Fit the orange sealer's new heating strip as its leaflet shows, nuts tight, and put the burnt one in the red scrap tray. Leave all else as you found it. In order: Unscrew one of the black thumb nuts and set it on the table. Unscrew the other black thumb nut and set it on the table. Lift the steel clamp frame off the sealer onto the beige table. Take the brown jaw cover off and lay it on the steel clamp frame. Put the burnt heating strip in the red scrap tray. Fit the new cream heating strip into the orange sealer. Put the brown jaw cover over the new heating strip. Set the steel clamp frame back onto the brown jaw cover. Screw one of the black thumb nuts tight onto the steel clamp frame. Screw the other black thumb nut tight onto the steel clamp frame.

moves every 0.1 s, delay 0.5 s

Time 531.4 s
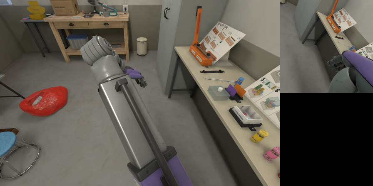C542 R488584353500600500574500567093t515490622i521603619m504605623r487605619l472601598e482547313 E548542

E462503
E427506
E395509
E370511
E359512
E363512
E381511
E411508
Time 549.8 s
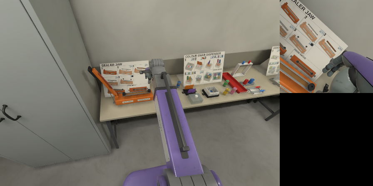C547 R514647423500600500483500599042t515519622i524576623m507576623r491531578l481532570e526601371 E490547

R500499499
hold
hold
hold
R502505502500514500500
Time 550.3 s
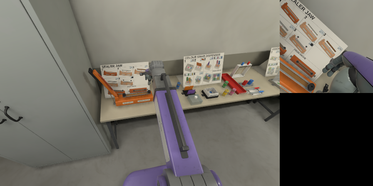C547 R514650423500600500483500599042t515519622i524576623m507576623r491531578l481532570e526603371 E490547

R503511504500530500500
R503518506500543500500
R504521508500550500500
R504521509500553500500
R504521509501554499500
R505521509501555499500
R505522509500554499500
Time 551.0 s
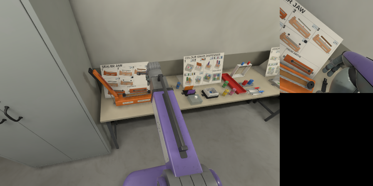C547 R515653424500600500507500600042t515519622i524576623m507576623r491531578l481532570e522604371 E490547

R505522509500554499500
R504522508499554499500
R504522508499554500500
R505522508499555500500
R505520508499555500500
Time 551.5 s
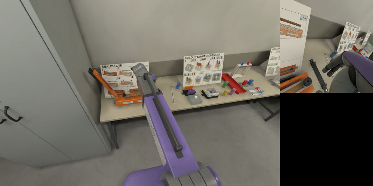C547 R517664428499600500582500557042t515519622i524576623m507576623r491531578l481532570e505613382 E490547

R504519507500552500500
R503519505499535500500
R503519503499516500500
R502512500
hold
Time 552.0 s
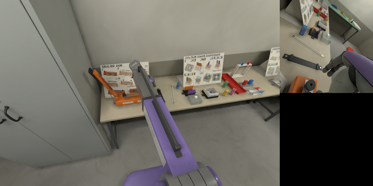C547 R518675432500600501596501472042t515519622i524576623m507576623r491531578l481532570e497622409 E490547

R501500499
hold
hold
hold
hold
